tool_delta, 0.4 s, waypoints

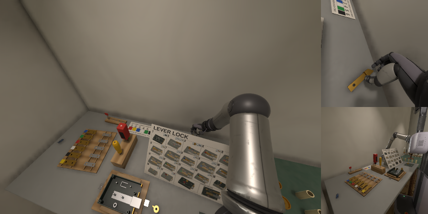R 228 637 406, -14 97 -22, -37 16 92, 17, tips 12 19 104, 13 60 105, 5 37 62, -8 34 56. Base. Camera 1510, 0 68 73, 100 0 0

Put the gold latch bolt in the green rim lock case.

R494510530500500501501t500500500i500500500m500500500r500500501
